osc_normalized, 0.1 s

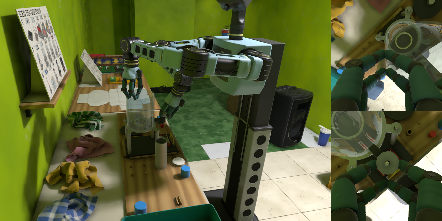R 373 -2 970, 27 -25 -93, -67 -74 0, 29, tips 19 -21 131, 19 24 131, -19 6 126, -19 -6 126. L 541 33 1098, 0 1 -100, -66 -75 -1, 0, tips 19 3 131, 19 -8 132, -19 -7 131, -19 5 130. Base. Camera 640 1082 1484, -21 -89 -40, -97 23 2

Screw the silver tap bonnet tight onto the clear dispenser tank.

[0.000, 0.003, -0.001, -0.002, -0.001, -0.034, 0.73, 0.000, -0.051, 0.019, 0.000, 0.074, 0.031, 0.000, 0.019, 0.013, 0.000, -0.019, 0.012, 0.000, 0.000, 0.000, 0.000, 0.000, 0.000, 1.00, 0.000, 0.000, 0.000, 0.000, 0.000, 0.000, 0.000, 0.000, 0.000, 0.000, 0.000, 0.000, 0.000, 0.000, 0.000]
